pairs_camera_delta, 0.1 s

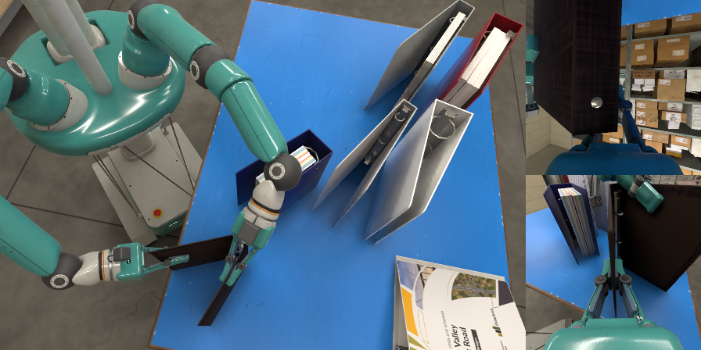R -180 179 756, 93 -5 35, 20 90 -39, 2. L -66 200 677, -45 88 13, 87 47 -17, 2. Camera 1794, 5 -41 -91

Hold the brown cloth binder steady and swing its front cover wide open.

R: position x=-4 y=-17 z=+6 rotation rx=-0.4 ry=+3.8 rz=+8.7 grip=-2 | L: position x=+0 y=+0 z=+0 rotation rx=+0.0 ry=+0.0 rz=-0.2 grip=-2
